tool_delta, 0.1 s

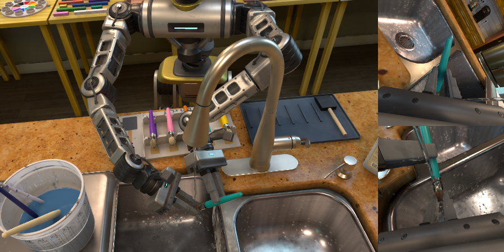R -16 746 434, 77 60 -21, -24 -3 -97, 12. L 47 684 428, 29 44 -85, -65 -56 -52, 15. Base. Camera 1626, -3 71 71, 100 4 0

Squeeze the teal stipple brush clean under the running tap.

R501500500500500500488 L500500500500500500485 B500500500
